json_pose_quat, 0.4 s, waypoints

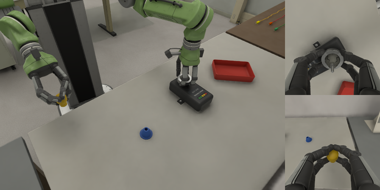R 555 -129 942, 79 16 -59, 19 -98 0, 0, tips 20 -2 144, 18 7 146, -18 14 146, -18 -15 146. L 593 327 853, 0 0 -100, -91 41 0, 36, tips 19 26 145, 18 -26 145, -18 -29 146, -18 29 145. Base. Camera 1012 -98 1354, -61 33 -72, 49 87 -1
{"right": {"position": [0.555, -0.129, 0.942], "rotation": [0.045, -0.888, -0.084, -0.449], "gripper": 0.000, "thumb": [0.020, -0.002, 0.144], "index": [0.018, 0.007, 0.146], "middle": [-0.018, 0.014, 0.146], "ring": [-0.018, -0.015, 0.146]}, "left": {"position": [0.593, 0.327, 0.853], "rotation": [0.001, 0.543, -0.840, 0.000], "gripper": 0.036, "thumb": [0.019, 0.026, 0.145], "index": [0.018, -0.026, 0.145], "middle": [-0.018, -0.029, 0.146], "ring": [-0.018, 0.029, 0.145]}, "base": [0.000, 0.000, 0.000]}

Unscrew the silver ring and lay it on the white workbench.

{"right": {"position": [0.556, -0.128, 0.942], "rotation": [0.045, -0.889, -0.084, -0.449], "thumb": [0.019, 0.016, 0.133], "index": [0.018, -0.027, 0.124], "middle": [-0.018, -0.019, 0.127], "ring": [-0.018, 0.021, 0.126]}, "left": {"position": [0.595, 0.330, 0.854], "rotation": [0.000, 0.873, -0.488, -0.001], "gripper": 0.021, "thumb": [0.018, -0.004, 0.131], "index": [0.018, 0.018, 0.121], "middle": [-0.018, 0.019, 0.120], "ring": [-0.018, -0.018, 0.120]}}
